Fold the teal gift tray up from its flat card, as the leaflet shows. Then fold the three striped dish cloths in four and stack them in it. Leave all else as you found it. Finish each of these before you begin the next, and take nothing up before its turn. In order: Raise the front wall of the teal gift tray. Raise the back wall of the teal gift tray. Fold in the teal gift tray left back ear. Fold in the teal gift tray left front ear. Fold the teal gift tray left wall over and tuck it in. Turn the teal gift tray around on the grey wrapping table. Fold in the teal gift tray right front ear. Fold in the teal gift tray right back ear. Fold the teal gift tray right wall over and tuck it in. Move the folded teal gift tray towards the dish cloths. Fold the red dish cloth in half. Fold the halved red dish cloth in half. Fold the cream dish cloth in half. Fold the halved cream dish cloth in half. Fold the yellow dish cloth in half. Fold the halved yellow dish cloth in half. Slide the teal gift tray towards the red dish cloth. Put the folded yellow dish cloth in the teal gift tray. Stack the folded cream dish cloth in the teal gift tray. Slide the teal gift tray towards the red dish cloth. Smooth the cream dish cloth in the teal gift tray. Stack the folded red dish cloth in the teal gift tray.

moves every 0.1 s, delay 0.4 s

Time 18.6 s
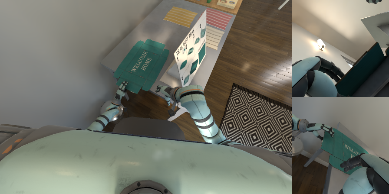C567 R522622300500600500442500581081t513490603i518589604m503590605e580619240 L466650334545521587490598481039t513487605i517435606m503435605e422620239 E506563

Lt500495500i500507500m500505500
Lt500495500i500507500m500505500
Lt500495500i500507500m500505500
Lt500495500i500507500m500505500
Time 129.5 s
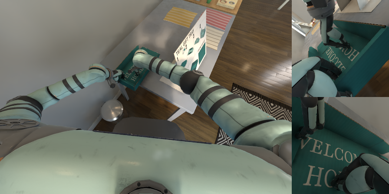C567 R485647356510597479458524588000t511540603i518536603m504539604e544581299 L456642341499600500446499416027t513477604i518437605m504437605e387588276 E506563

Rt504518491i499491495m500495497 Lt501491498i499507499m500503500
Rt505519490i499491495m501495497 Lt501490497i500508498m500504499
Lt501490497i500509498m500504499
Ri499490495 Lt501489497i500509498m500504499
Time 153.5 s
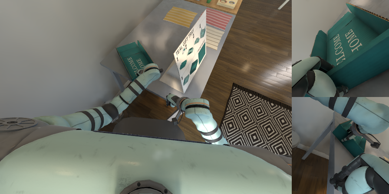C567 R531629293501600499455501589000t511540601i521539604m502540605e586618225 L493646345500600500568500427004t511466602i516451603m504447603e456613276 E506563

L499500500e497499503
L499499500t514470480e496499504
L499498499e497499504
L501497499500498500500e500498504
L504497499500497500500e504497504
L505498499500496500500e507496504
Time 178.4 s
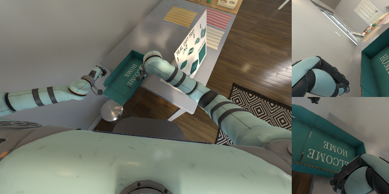C567 R496625335507599487456514589000t511536601i520536603m504540604e568597288 L434625342516583553481556419000t513464604i518456606m504459605e371565262 E506563

R495516510499500500500t502510496i499493497m500496497 L501513497
R498519505499500500500t503516493i498489495m500494496 L505514496
R498519504499500500500t502511496i498492497m500496498 L505514496
R498519504499500500500t501501500i500498499m500499500 L504514496501500500500t500496499
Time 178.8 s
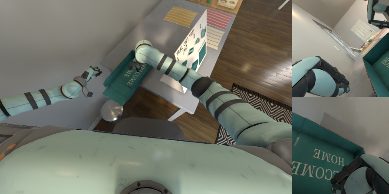C567 R488626349508598484457518589000t511531603i519540605m504541605e557587296 L427626344529575559468566432000t513464604i518456606m504459605e369566256 E506563

R497520504498500499500t501496502i502501501m500501501 L504514496
R497520504t501497501e485493501 L503515496
R497518503499500500500t501498500i500503501e487490503 L503514496
R499511502e490492503 L503508497
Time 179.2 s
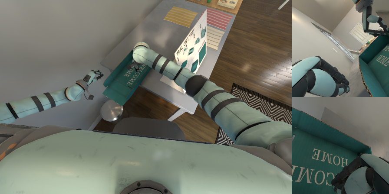C567 R485636353509598481458521588000t511535601i518538604m503539604e550586296 L427634343530574560467567434000t513464604i518456606m504459605e371573255 E506563

R501505500500500500500e495496502 Lt500497499
Rt501500500
Rt502507498i500497499m501498499
R501498499t503514495i499492496m501496497
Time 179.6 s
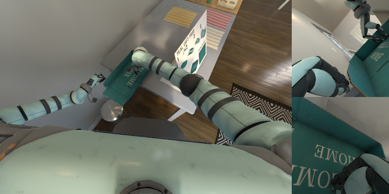C567 R484644355510597478458524588000t511531603i518539604m503540605e545584296 L428641342531574560467568434000t513464605i518456606m504459605e374577255 E506563

Ri499493497 L501498499
Rt501503499i499499499m500499499
Rt500496501i498504501m499501500
hold
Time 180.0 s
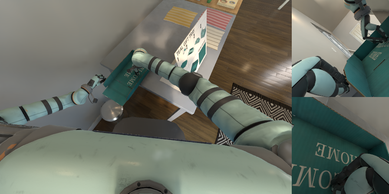C567 R484646355510597478458524587000t511532602i518538604m503540605e544583297 L428641341531574560467567434000t513464605i518456606m504459605e373577255 E506563

hold
R501501498
R501503498
R501502498
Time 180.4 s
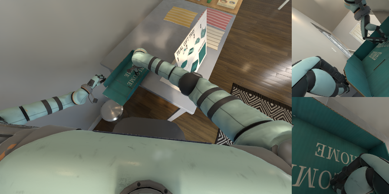C567 R484646356510597478458524587000t511533602i519537604m504540604e544583297 L429641341531574560467567434000t513464605i518456606m504459605e374577255 E506563

R502501498
R502502498
R502502498
R502503497
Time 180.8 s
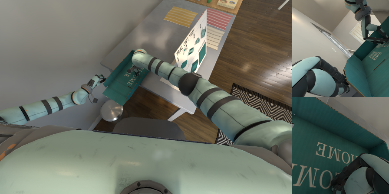C567 R484647355510597478458524587000t511531602i518538604m503541604e544583296 L429641341531574560467567434000t513464605i518456606m504459605e374577255 E506563

Ri501503501
R502504498m500501501
R502504498
hold
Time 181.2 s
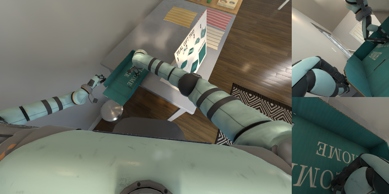C567 R484647356510597478458524588000t510531602i518537604m503540603e544583296 L429641341531574560467567434000t513464605i518456606m504459605e374578255 E506563

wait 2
R502504497
hold
L504498497
L509498491
L514498487499500500500
L518497487
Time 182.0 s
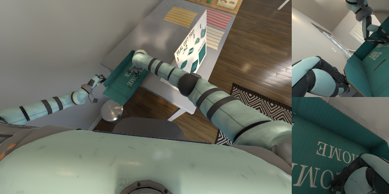C567 R484648356510597478458524588000t510530602i518536603m503539603e544583296 L429641342531574560467567434000t513464605i518456606m504459605e374578256 E506563

L520498489
Ri501505502 L521498493
L522498497
Rt501501500 L522498500
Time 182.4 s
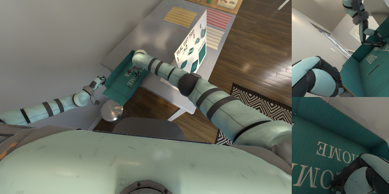C567 R484648356510597478458524588000t510530602i518536603m503539603e544583296 L434641337530575559467567433000t513464605i518456606m504459605e374579253 E506563

L522498504
L521498507
L518498510
R502504497 L514498511
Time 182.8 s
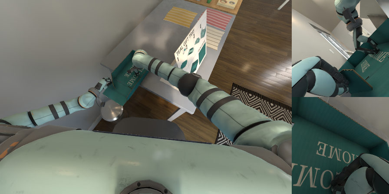C567 R484647356510597478458524588000t510530602i518536603m503539603e544583297 L443641336530574559467567433000t513464605i518456605m504459605e376584253 E506563

L511499511
Rm500501501 L509498510e505503512
L507498509
L504498509
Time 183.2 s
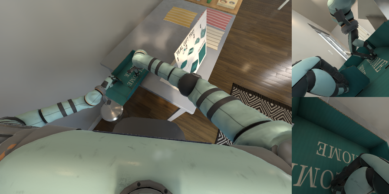C567 R484647356510597478458524588000t510530603i518536603m503539603e544583297 L451641340531574559467567433000t513464605i518456605m504459605e380589256 E506563

L503498507
Lt500497498
hold
hold
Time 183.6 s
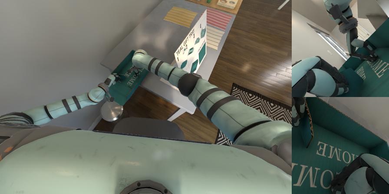C567 R484647356510597478458524588000t510530603i518536603m503539604e544583296 L453641344531574559467567433000t513464605i518456605m504459605e382590260 E506563

Lt500496499
Ri501504501
Rt502501500 Li500503499
hold
hold
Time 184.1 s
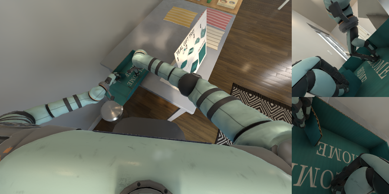C567 R484647355510597478458524588000t510530603i518536603m504539603e544583296 L454641345531574559467567433000t513464604i518456606m504459605e382591261 E506563

hold
Li499503499
hold
L502499499
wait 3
L495499490
L489498480501500500500
L487496476
L486494475e487485484
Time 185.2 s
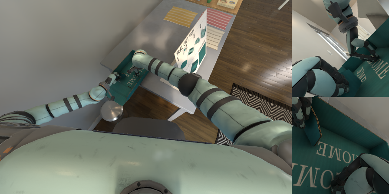C567 R484647355510597478458524588000t510530603i518536603m504539603e544583296 L454641345530574559467567433000t513464604i518456606m504459605e383591261 E506563

L485493475
L487493477
L493495486
hold
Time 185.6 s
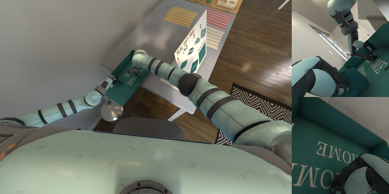C567 R484647356510597478458524588000t510530603i518536603m504539603e544583296 L448640335530574560467567434000t513464604i518456606m504459605e378586253 E506563

hold
hold
L508492492501499500500i500502499
L514485484502498500500
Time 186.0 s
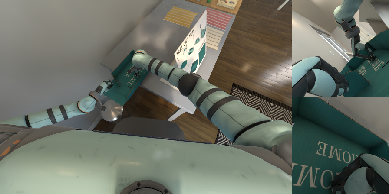C567 R484647356510597478458524588000t510530603i518536603m504539603e544583297 L444638329530574560467567434000t513464604i518456606m504459605e375582249 E506563

L516482482503498499500
L517482483503498499500
L517483483503498499500i500503499
L518484483502498499500e503505494
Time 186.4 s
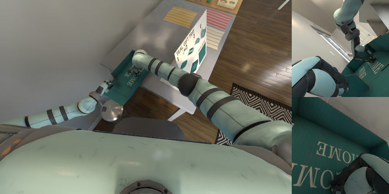C567 R484648355510597478458524588000t510530603i518536603m504538603e544583296 L446636326530573561468568434000t513464604i518456605m504459605e375582248 E506563

L522490484502500499500e506510497
L526496485e510517497
L529498486501501499500e513520497
L529499486501501499500e514520497
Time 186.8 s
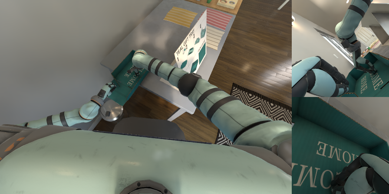C567 R484648356510597478458524588000t510530603i518536603m504539603e544583297 L454628318529570565471571436000t513464604i518456605m504459605e375584243 E506563

L528499486501502499500
L528499485501502499500
L528498485501502500500
L526501488501501500500
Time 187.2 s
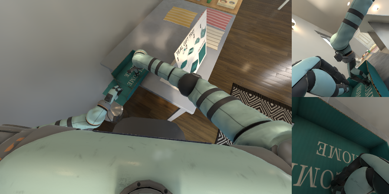C567 R484648356510597478458524588000t510530603i518536603m504539603e543583296 L466628312530569566471573438000t513464604i518456605m504459605e381593241 E506563

L518513497e514514503
L510525505500501500500
L506529509i499503499
L505528509
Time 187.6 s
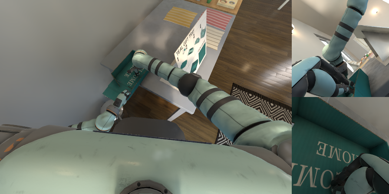C567 R484648356510597478458524588000t510530603i518536603m504539603e543583297 L477627307532568567470574439000t513464604i518456605m504459605e386599239 E506563

L503516505
L501504501
Li500503499
hold
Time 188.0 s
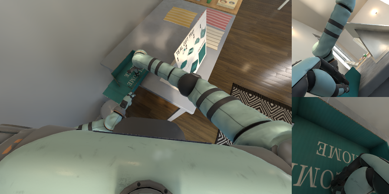C567 R484648356510597478458524588000t511530603i518536603m504539603e543583297 L481639309532567567470574440000t513464604i518456605m504459605e393605241 E506563

L499499500
L494499501
L489498502
L486498503500500499500
L485499503501500499500
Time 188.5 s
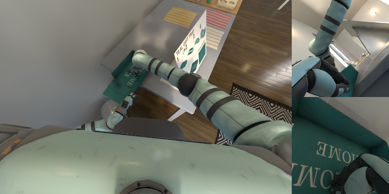C567 R484648356510597478458524588000t511530603i518536603m504539603e543583297 L481642310532567567470574440000t513464604i518456605m504459605e394606242 E506563

L484499506501501499500e488489507
L484499510502502499500
L485499514502503500500
Rt501502500 L487499516502503500500
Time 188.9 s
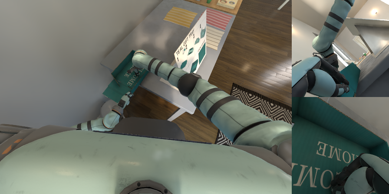C567 R484648356510597478458524588000t511530603i518536603m504539603e543583297 L475641311533567567471574440000t513464604i518456605m504459605e390603242 E506563

L490499518502503499500
L493499520502503499500
L497499520502503499500
L500499520501503499500
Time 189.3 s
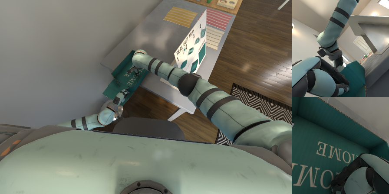C567 R484647356510597478458524588000t511530603i518536603m504539603e543583297 L469641317536565567469576443000t513464604i518456605m504459605e385598247 E506563

L503498518
L506498516501501500500
L507499513
L508499510
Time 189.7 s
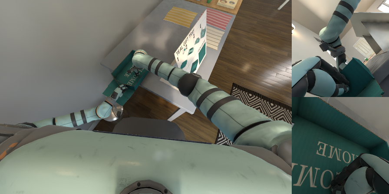C567 R484647356510597478458524588000t510530603i518536603m504539603e543583297 L467641326541562567468578447000t513464604i518456605m504459605e385597253 E506563

L509498508
L508498507i500502499
L505499504
Lt500497499
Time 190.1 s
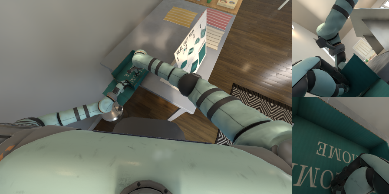C567 R484647356510597478458524588000t510530603i518536603m504539603e543583296 L469641332542561567467579448000t513464604i518456605m504459605e388599257 E506563

hold
hold
hold
hold
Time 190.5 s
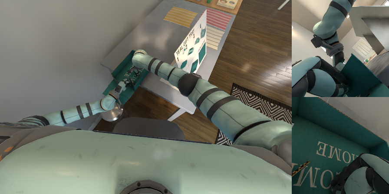C567 R484647356510597478458524588000t510530603i518536603m504539603e543583296 L471641334542562567467579448000t513464604i518456605m504459605e390600259 E506563

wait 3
L494499490
L486498479
L483496472
L482494469e482483483
L481493468
L480493470
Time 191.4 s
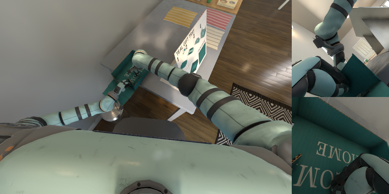C567 R484647355510597478458524588000t510530603i518536603m504538603e543583296 L469641331542562567467579448000t513464604i518456605m504459605e388599257 E506563

L479495477503499498500t500505500i500494501m500492501
L477498485505499496500t500521501i501480502m500478502
L476499488506500496500t500530500i501474500m500468501
L476500489507500496500t500526500i499476499m500476500
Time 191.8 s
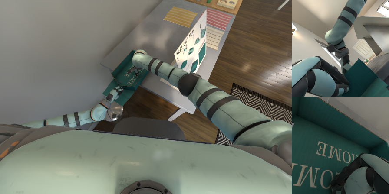C567 R484647356510597478458524588000t510530603i518536603m504539603e543583297 L461639318542562567467579448000t513464604i518456605m504459605e381592249 E506563

L479499489507500496500m500486498e496493500
L485499491505500497500m500495499e495487525
L493499496e496489528
Ri501503501 L498499500e499495513
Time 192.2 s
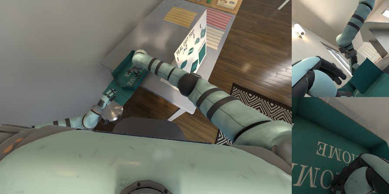C567 R484647356510597478458524588000t510530603i518536603m504539603e544583297 L450638311544554571472584453037t513485605i519436607m504435607e376586244 E506563

L501499500
hold
L499499499499500501500t500501500i500499500m500499500
L493499495496500503500
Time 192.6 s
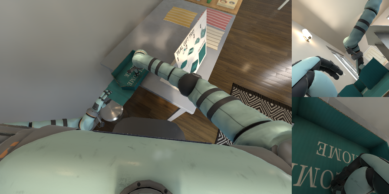C567 R484647355510597478458524588000t510530603i518536603m504538603e544583296 L444638308546549574475587458056t512495605i517426605m503426605e374581250 E506563

L486500489492500505500m500499500
L483500487490500506500
L483501487490500507500
L483501487490500507500
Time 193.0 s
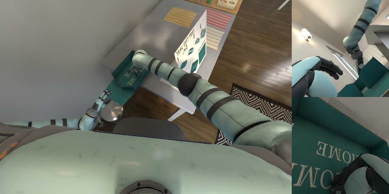C567 R484648356510597478458524588000t510530603i518535603m504538603e544583296 L443638307545552573473586456058t512496605i517425605m503426605e373579250 E506563

L484500488490500506500
L490500493489500507500
L497500498488500508500
L500499500488500508500
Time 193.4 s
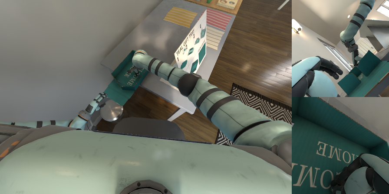C567 R484648356510597478458524588000t510530603i518535603m504538603e544583297 L436639302540565565466576445058t512496605i517425605m503425605e370571249 E506563

Ri501505502 L501499499487500508500
L501499499487500508500
L501499499487500508500
L501499500488500508500
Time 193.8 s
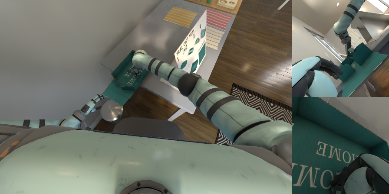C567 R484648356510597478458524588000t510530603i518535603m504538603e544583297 L431641300532579552458561433058t512496605i517425605m503425605e368561250 E506563

L501499500488501508500
L501499500487501508500
L501500500487500508500
L500500499487500508500
